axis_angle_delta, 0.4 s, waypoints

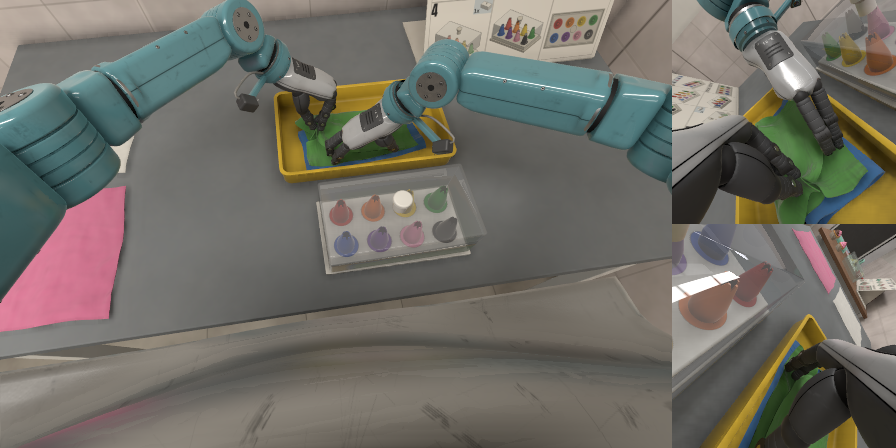R 491 -121 25, 24 -12 -96, 4 99 -12, 96, tips 15 -12 123, 21 106 124, 4 106 125. L 556 -39 52, 1 -2 -100, -6 100 -2, 0, tips 16 -38 126, 22 -51 126, 3 -48 126. Base. Head -9 66. Camera 118 -9 544, 40 -6 -91, -15 -99 0

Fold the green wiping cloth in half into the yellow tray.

right position: 0.0 -0.1 -0.3; rotation: -0.93 0.31 0.19 0.7; thumb: 0.0 0.0 0.0; index: 0.1 -0.4 0.1; middle: 0.0 0.1 0.1
left position: 0.4 -0.1 0.4; thumb: 0.0 -1.0 -0.3; index: -0.1 0.7 -0.3; middle: 0.1 0.3 -0.2
base: 0.0 0.0 0.0
head: -0.1 0.0
